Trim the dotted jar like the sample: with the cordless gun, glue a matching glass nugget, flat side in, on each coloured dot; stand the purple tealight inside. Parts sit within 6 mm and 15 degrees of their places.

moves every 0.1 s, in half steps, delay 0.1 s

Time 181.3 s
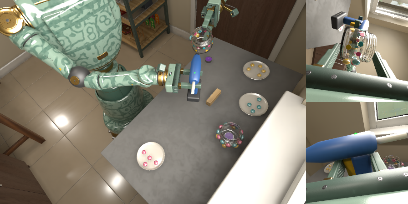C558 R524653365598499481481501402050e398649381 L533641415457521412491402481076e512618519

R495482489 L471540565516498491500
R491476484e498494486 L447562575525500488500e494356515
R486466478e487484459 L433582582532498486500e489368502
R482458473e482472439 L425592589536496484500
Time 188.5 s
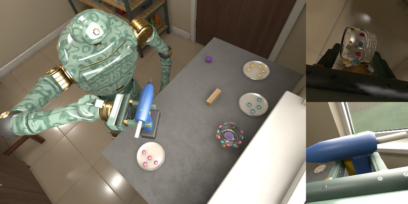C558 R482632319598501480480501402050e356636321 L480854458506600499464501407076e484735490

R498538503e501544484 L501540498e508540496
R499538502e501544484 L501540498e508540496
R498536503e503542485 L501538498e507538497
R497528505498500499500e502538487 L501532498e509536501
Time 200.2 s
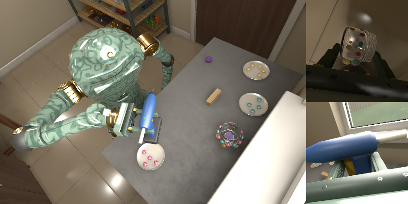C558 R481647320598500480480500402050e356653315 L478870455507600498464500407076e487752489

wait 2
R498492503 L500494500
R498482503e498488503 L501488498e499490502
R497474505e498480506 L502480497498500499500e497480500
R495466507498500499500e496474509 L501472498e497472500
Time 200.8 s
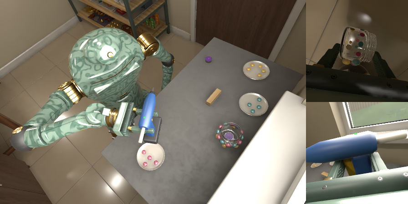C558 R481646320598500480480500402050e356652316 L478869455507600498464500407076e487751489

R496462502e496466512 L501464498e499466502
R497454500e497458515 L501456498e499460504
R497448505e496452517 L501450498e501456508
R497444505e496450519 L500446500e502454511
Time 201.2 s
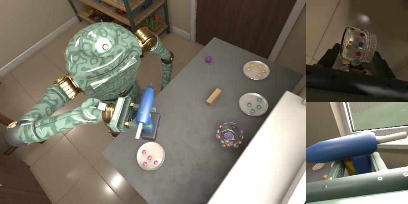C558 R480637320598499481481499402050e355645318 L479862454507600497464500407076e486744489

R498448503e497452518 L500450500e501456508
R499454502e497454518 L500456500e499458504
R499456502e497456515 L500458500498500499500e496460502
R497454500e497454518 L500454500e497456505
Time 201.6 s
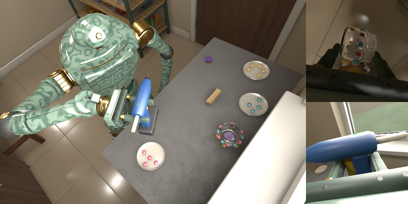C558 R480627321598499481481499402050e355634322 L479852454507600497464500407076e486735491

R497452500e497452518 L500454500e497456505
R498456503e499454516 L502456501e496458502
R499456502e499456516 L500458500e496458502
R499456502e499456516 L500458500e496458502
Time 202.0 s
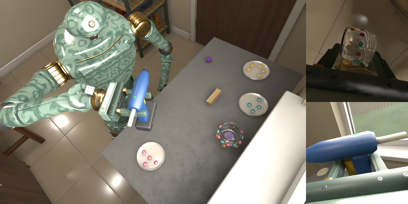C558 R480617321598499481481499402050e354625326 L479842454507600496464499407076e486726492

R497454500e497452518 L499454502e498458503
R499456502e499454516 L499456502e496458502
R499456502e499456516 L500458500e494458501
R499456502e499454516 L500456500e496458502
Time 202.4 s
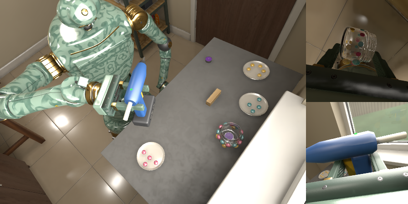C558 R480608321598499480480499402050e354615329 L479833454507600496464499407076e485717493

R497454500e499454516 L500454500e496458502
R499458502e500456514 L499458502e494458501
R499456502e500454517 L499456502e494458501
R499454502e500450517 L499454502e496456502
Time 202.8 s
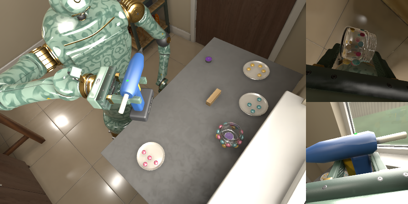C558 R480599321598499481481499402050e354605332 L479824454507600496464499407076e484708493

R497454500e499452516 L499456502e494456501
R497456500e500454514 L499456502e494458501
R500458500e501454516 L498454499e496458502
R500456500e501454516 L500456500e496458502
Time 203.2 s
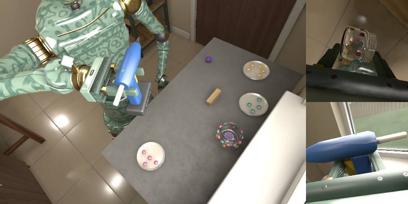C558 R480590321598499481481499402050e354595336 L479815455507600496464499407076e483699493

R499456502e500456514 L499458502e496458499
R497458500e501458513 L499458502502500501500e494458498
R500458500e502456514 L500456500e494458498
R500458500e502456514 L499456502e494458501
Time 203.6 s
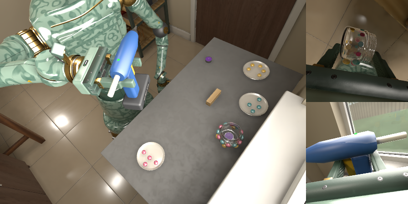C558 R480581321598499481481499402050e354586339 L478806455507600497464500407076e481690493

R499458502e502456514 L499456502e496458502
R498458499e501456513 L499458502e496458499
R498458499e502456514 L499458502e494458498
R500460500e502458511 L499460502e492458497
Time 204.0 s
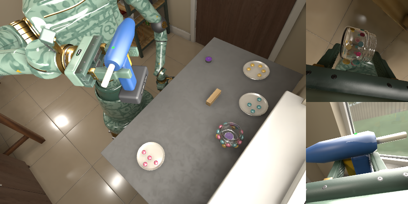C558 R481573320598499481481499402050e355576341 L478797455507600497464500407076e480681493

R500466500e501464508 L499466502e489460492
R500474500e501472506 L499472502e490468490
R500484500502500501500e502482504 L499480502e495480494
R500490500e500490503
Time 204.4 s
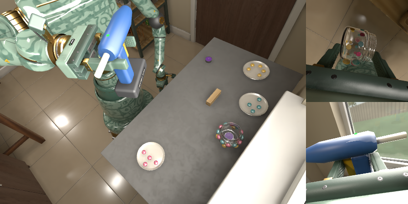C558 R481566320598499480480499402050e355569343 L478790455507600497464500407076e478672492

Re500494503
R499496502 L500496500
hold
hold
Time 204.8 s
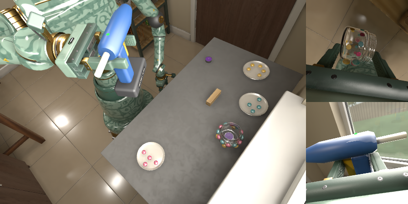C558 R481566320598500481481500402050e356568343 L478790455507600497464500407076e478671492

hold
R499502504 L502482501496496499500
R500510507 L508462503486494500500
R498520513 L514430508471488499500
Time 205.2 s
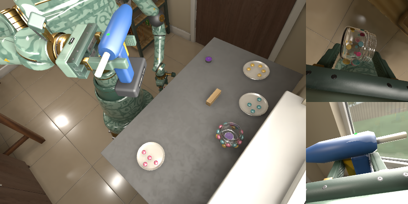C558 R481566320598500480480500402050e356568343 L478787455507600495466498406076e479671493

R499530519 L519402508458482497500
R500542524501502498500e495534487 L524380507449478496500
R499554529e499542484 L527368507445476496500
R500564532500502500500e501550484 L530362506442476496500
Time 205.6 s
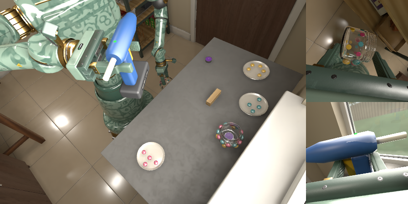C558 R481574324598499480480500402050e355574341 L483766457512593466478469408076e485660516

R500570534500502500500 L531360507442476496500e426438624
R501572537500502500500 L530360509442476496500
R501572537500502500500 L534358514443476494500
R501570537 L535360520444476493500
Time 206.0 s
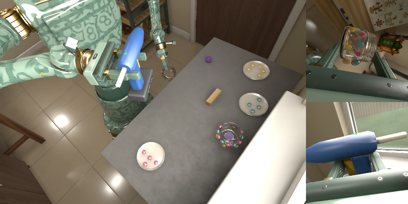C558 R482590331598500478478500402050e355586338 L488736457521571433492433426076e472646542

R501572537500502500500 L536360522444474493500
R501572537 L534358524443474494500
R501574537 L534358521443474494500
R504574537500502500500 L537372506447476495500
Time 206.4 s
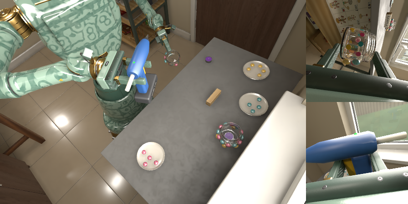C558 R482606339597500477477500403050e358599336 L496706461536539415499409458076e439642551

R503574538 L542390488452480496500
R504574537500502500500 L550420464461484497500
R502572536 L554446443470486498500
R502566533500502500500 L553470435477490498500
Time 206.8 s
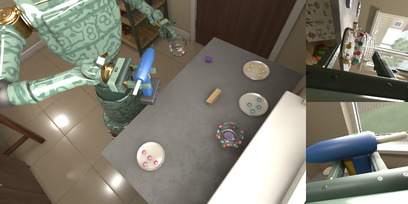C558 R483622347597499475475500403050e361612338 L505685456548511413501401488076e426646546

R501560530 L547488436484492499500
R501550527 L539508444488496499500
R501538520502502501500 L530522453
R500526514 L524530463
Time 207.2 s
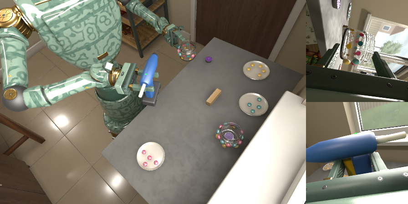C558 R483634353597500474474500403050e363623341 L514684444552501414500400499076e432659536

R499514509 L518530471500498500500
R498506506 L511524481
L506514487
R499498502 L503506495
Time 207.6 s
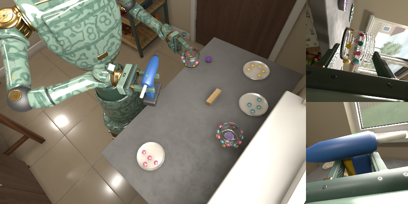C558 R483637354596500473473500404050e364626342 L518690438552501415500400499076e436665529

hold
hold
hold
L497498500498500499500
hold
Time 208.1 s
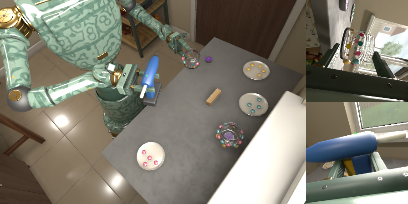C558 R483637354596500473473500404050e364626342 L518691437552501415500400499076e437666528

R498496499
hold
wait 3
L499500502
L500502503
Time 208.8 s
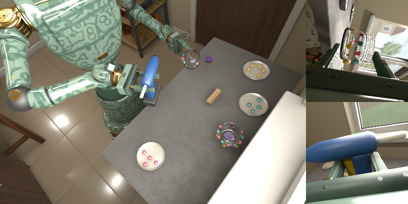C558 R483637354596500473473500404050e364626342 L518691437552501415500400499076e437666528

L500506503
L499508502
L498508503497500500500
L498508503
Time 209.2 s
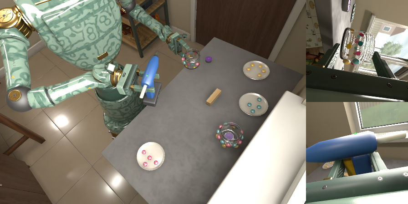C558 R483637354596500473473500404050e364626342 L518692438552501415500400499076e437666527

L499508502
L499508502
L499506502
L499504502
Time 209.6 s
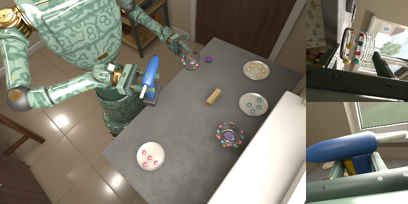C558 R483637354596500473473500404050e364626342 L518694438552500415500400500076e436667526

L499504502
L499504502
L500502500
L500502500
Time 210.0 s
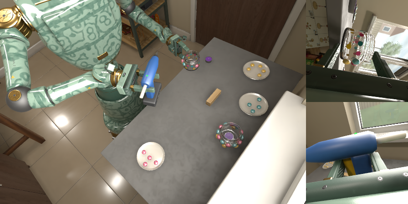C558 R483637354596500473473500404050e364626342 L518696438552500415500400500076e436667525

hold
L500498500
hold
L499498502
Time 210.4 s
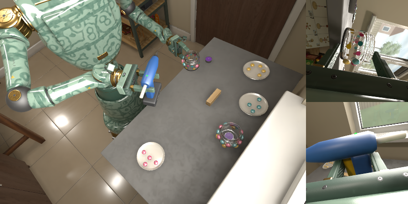C558 R483637354596500473473500404050e364626342 L518696438552500415500400501076e436667525

hold
hold
hold
L498500499500500500510
L497500500500500500508
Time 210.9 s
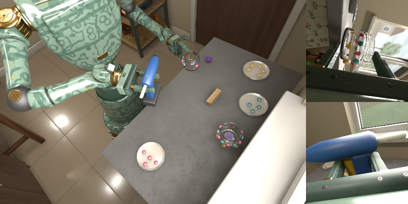C558 R483637354596500473473500404050e364626342 L518696438552500415500400500076e436667525

hold
hold
L500498500500500500518
hold
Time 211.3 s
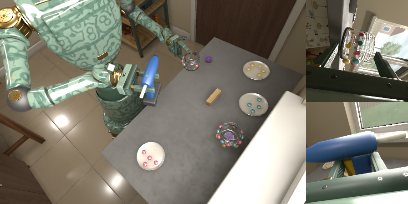C558 R483637354596500473473500404050e364626342 L518696438552500415500400500084e436667525

hold
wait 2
L498500503
L495500507
L491498516
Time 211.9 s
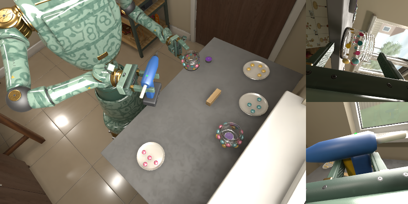C558 R483637354596500473473500404050e364626342 L518696438552500415500400500102e436667525

L488496521
L481494528498504499500
L476492534498506496500
L474486538497512493500
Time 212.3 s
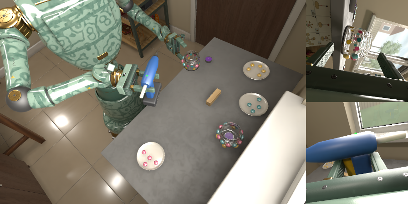C558 R483637354596500473473500404050e364626342 L515695443551499414500400501102e433665528

L473478535494520491500
L477468526492530487500
L480460515488538482500
L484456506489544478500
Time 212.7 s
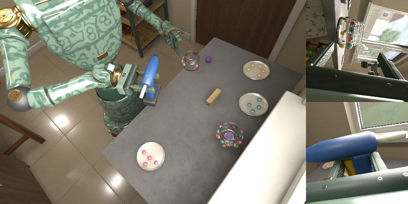C558 R483637354596500473473500404050e364626342 L510690450535492407492400506102e435660535

L486454500492548477500
L487454498496552475500
L486454500498552474500
L486456502500552476500
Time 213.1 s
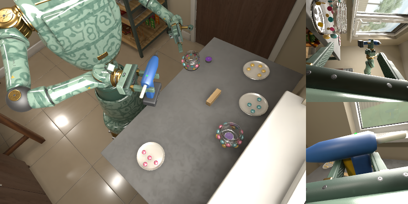C558 R483637354596500473473500404050e364626342 L506681450498484401479404516102e452656540

L486458502503550475500
L486460502509550472500
L488462504515548471500
L491466503518546471500
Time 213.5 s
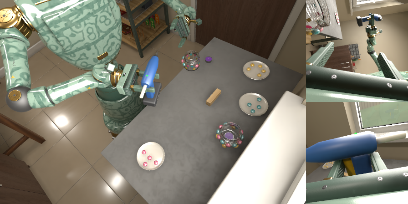C558 R483637354596500473473500404050e364626342 L503672450460493409468408521102e471647542

L496474499521542470500
L500484493525540468500
L504494488527536468500
L509500484530532467500
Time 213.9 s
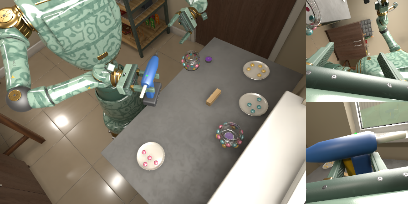C558 R483637354596500473473500404050e364626342 L503667450435519426453413518102e489633540

L514506483532528464500
L517508480535522464500
L519506479536516462500
L521504480537510460500
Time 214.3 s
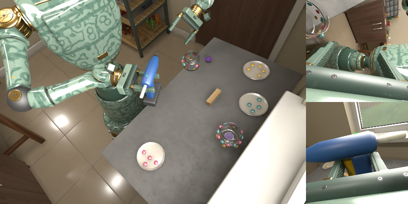C558 R483637354596500473473500404050e364626342 L506669445433552448435425509102e503619533

L521504480539504461500
L522504479539500461500
L524504480537496460500
L525502481536492459500
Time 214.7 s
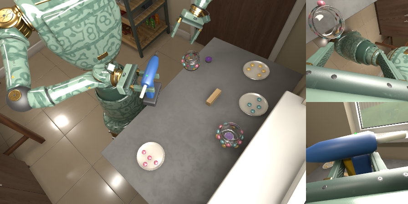C558 R483637354596500473473500404050e364626342 L511670441451582469416446492102e513601523

L525500481536486459500
L528504478533480460500e516424421
L530512475529478462500e513438411
L529522472523480467500
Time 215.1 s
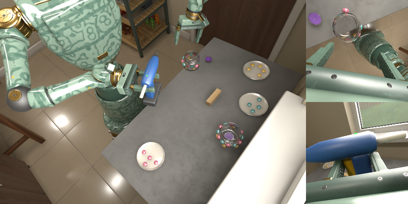C558 R483637354596500473473500404050e364626342 L516671436481597488406478472102e517584508

L528528471518482474500
L522526476513486482500
L515518486508492489500
L506510495
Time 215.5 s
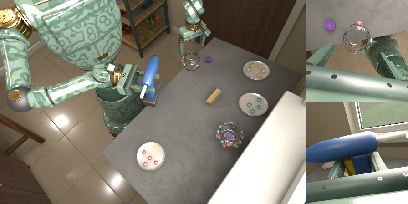C558 R483637354596500473473500404050e364626342 L521677430498600500408498460102e519577489

L501502498500498497500
hold
hold
hold
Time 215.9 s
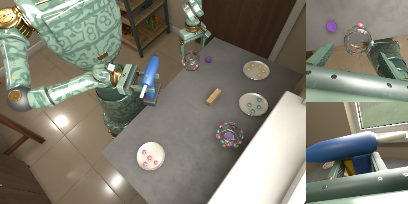C558 R483637354596500473473500404050e364626342 L522678430500600500409500459102e519577486

hold
L499508502
L496518502
L494532501
L494542501
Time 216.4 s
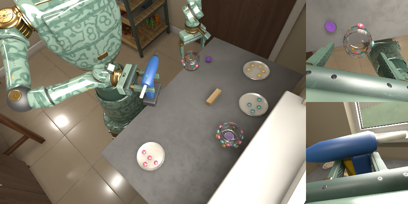C558 R483637354596500473473500404050e364626342 L522681430500600500409500459102e519578485

L496544502
L496540502
L499528502
L499518502
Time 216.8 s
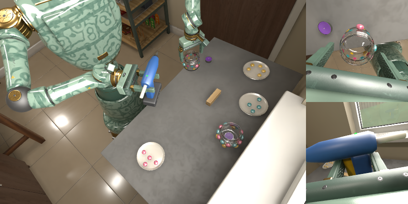C558 R483637354596500473473500404050e364626342 L521690430500600500409500459102e520582481

hold
hold
hold
L499498502500500500471
hold
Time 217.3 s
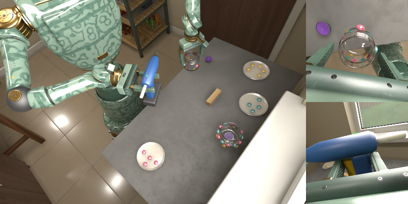C558 R483637354596500473473500404050e364626342 L521691430500600500409500459102e521584480

hold
hold
hold
L500500500500500500495
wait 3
L499496502
L499492502
